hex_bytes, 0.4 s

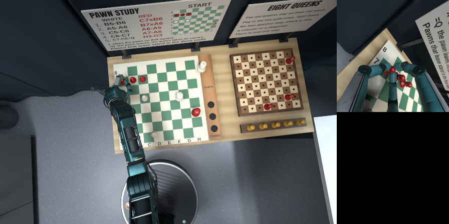R -207 979 263, 8 59 80, 89 -41 21, 13, tips 0 -15 152, 11 7 151, -15 8 152. Base. Camera 1015, 0 99 12, 100 0 0

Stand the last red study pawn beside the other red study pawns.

7F57FB807800800800DE48007C181382582080D7C883680E800800800
